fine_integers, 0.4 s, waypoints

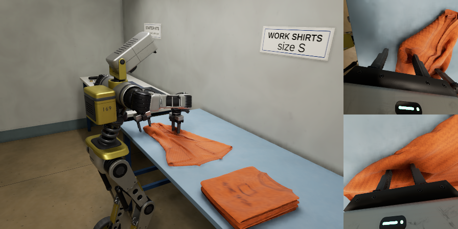R 480 42 19, -1 0 -100, -3 -100 0, 50. L 302 160 37, 21 -2 -98, 97 -12 21, 65. Base. Camera -541 -1208 724, 58 74 -34, 79 -61 2
47970,4179,1950,31370,-547,-86,5006,30239,16042,3715,22333,19720,2096,6487,0,0,0

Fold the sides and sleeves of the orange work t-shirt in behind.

47963,4173,1561,31350,-548,-91,5009,30322,16017,4440,22139,19903,2075,6947,2,-1,1
